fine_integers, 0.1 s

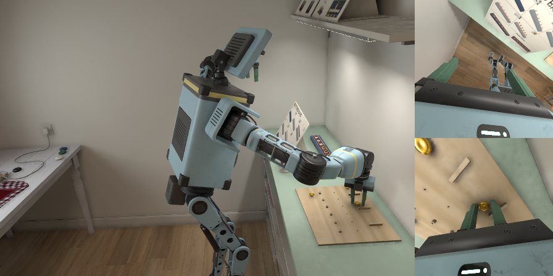R 504 -444 826, 0 0 -100, 67 -74 0, 31. L 379 338 1249, 0 0 -100, 0 -100 0, 110. Base. Camera -387 -1434 1670, 23 90 -37, 95 -29 -10
50352,-44381,82620,-29307,-11231,15,3057,37947,33764,124854,-31369,5,-57,11000,0,0,0

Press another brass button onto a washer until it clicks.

50348,-44382,82569,-29312,-11228,-2,3057,37944,33759,124853,-31368,6,-57,11000,6,10,2
